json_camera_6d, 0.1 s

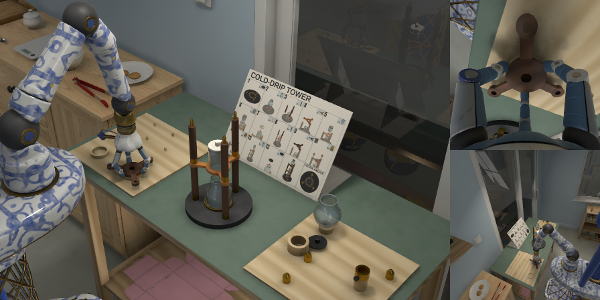R -310 60 2057, 1 82 57, 70 -42 59, 63, tips 0 -39 146, 34 20 147, -35 20 147. Base. Camera 1256, -1 -82 -57
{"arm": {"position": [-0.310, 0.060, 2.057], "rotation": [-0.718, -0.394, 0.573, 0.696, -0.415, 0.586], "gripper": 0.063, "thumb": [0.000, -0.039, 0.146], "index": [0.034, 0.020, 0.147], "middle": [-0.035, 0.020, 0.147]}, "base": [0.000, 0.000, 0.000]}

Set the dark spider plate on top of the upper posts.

{"arm": {"position": [-0.310, 0.046, 2.048], "rotation": [-0.718, -0.395, 0.573, 0.696, -0.416, 0.586], "gripper": 0.048, "thumb": [0.000, -0.022, 0.142], "index": [0.013, 0.008, 0.140], "middle": [-0.014, 0.008, 0.139]}, "base": [0.000, 0.000, 0.000]}
